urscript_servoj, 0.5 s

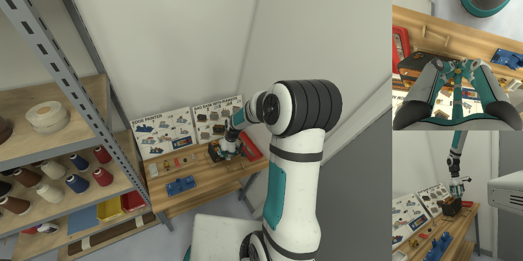R joints -10 29 116 0 35 -68, 523 82 205, 0 0 -100, 20 98 0, 14, tips 0 -14 146, 14 -5 146, 9 12 146, -9 12 146, -13 -4 146. Torso joints 829. Base. Camera 20 196 953, 66 8 -75, 12 -99 0
servoj([-0.1737, 0.5021, 2.0284, 0.0013, 0.6085, -1.1937])
rq_move(233)
set_thumb([0.000, -0.014, 0.146])
set_index([0.014, -0.005, 0.146])
set_middle([0.009, 0.012, 0.146])
set_ring([-0.009, 0.012, 0.146])
set_little([-0.013, -0.004, 0.146])
set_torso([0.829])
set_base([0.000, 0.000, 0.0000])

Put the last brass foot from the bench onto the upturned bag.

servoj([-0.0611, 0.6450, 1.7693, 0.0054, 0.7279, -2.2262])
rq_move(255)
set_thumb([0.000, -0.010, 0.144])
set_index([0.008, -0.003, 0.143])
set_middle([0.005, 0.007, 0.143])
set_ring([-0.006, 0.007, 0.143])
set_little([-0.007, -0.003, 0.143])
set_base([0.000, 0.000, -0.0001])
